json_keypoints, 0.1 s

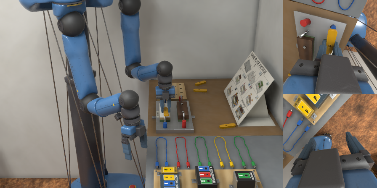R 475 -330 139, 13 -4 -99, -4 -100 4, 94. L 372 82 106, 3 -2 -100, -83 -55 -2, 23. Base. Camera 1168 -1279 964, -51 74 -44, 83 56 -3
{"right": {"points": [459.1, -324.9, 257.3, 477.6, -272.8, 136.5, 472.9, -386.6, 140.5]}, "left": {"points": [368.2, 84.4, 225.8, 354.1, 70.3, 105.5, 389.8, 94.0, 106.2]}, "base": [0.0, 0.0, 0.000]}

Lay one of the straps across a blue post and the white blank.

{"right": {"points": [459.2, -324.7, 257.4, 477.7, -272.6, 136.6, 473.0, -386.5, 140.6]}, "left": {"points": [369.9, 79.9, 220.2, 357.6, 70.1, 100.2, 384.2, 86.8, 100.2]}, "base": [0.0, 0.2, 0.000]}
